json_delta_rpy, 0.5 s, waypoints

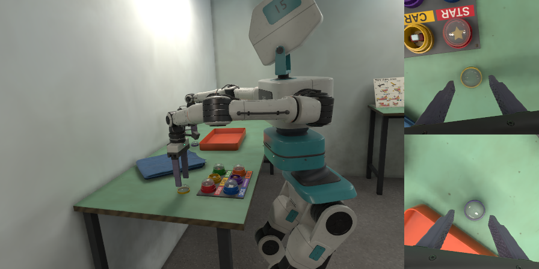R 452 -671 63, -1 1 -100, 21 -98 -1, 73. L 507 15 55, 0 0 -100, 32 95 0, 73. Base. Camera 415 1025 485, -1 -97 -24, -100 3 -9

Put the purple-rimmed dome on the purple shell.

{"right": {"position": {"x": 5.1, "y": -5.4, "z": -45.1}, "rotation": {"roll": -0.4, "pitch": -0.2, "yaw": 0.8}}, "left": {"position": {"x": -0.3, "y": -0.7, "z": -36.9}, "rotation": {"roll": -0.1, "pitch": 0.1, "yaw": 0.0}}, "base": {"forward": -0.1, "left": 0.0, "turn_left": 0.0}}
